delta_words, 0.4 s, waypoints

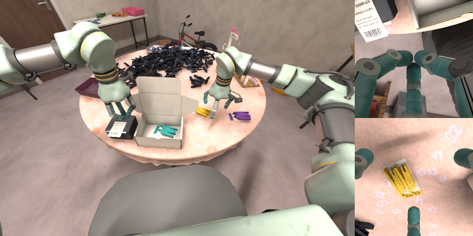R 185 439 458, 2 100 5, -99 2 -15, 100, tips 0 -58 147, 50 29 147, -50 29 146. L -199 350 330, 0 100 0, 99 0 14, 4, tips 0 10 147, 8 -5 146, -9 -5 146. Base. Head -8 48. Camera 578, 0 75 66, 100 0 0

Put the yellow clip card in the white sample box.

R left 28 down 67 away 110 tipaway 1 cw 6 tipright 1 open 1t500500500i500500500m500499500 L left 1 tipaway 0 close 1t500500499i500500500m500500500 B500500500
